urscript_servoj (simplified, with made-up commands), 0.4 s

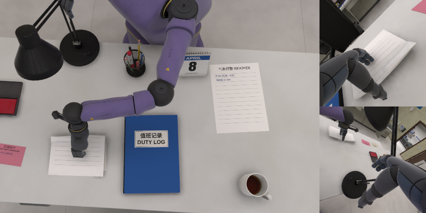R joints 153 11 -81 113 -80 97 -77, 414 16 260, 0 0 -100, 100 0 0, 83, tips 17 -11 104, 26 92 107, 7 92 107. L joints 108 38 -86 71 63 -87 78, 724 325 27, -14 -15 -98, -69 -70 20, 83, tips 17 9 105, 26 -89 107, 7 -89 107. Torso joints 122. Camera 619 648 1090, -19 -20 -96, -74 67 0
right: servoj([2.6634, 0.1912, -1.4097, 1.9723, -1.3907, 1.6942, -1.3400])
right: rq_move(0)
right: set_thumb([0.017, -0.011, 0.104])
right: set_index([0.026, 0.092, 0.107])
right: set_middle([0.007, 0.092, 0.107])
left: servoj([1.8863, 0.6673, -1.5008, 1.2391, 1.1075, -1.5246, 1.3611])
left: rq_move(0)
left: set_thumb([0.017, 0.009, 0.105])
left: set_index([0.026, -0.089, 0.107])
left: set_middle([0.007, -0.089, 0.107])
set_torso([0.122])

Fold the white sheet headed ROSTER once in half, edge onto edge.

left: servoj([1.9291, 0.7019, -1.5035, 1.2555, 1.0576, -1.6328, 1.4535])
left: rq_move(48)
left: set_thumb([0.017, 0.001, 0.105])
left: set_index([0.026, -0.081, 0.106])
left: set_middle([0.007, -0.081, 0.106])
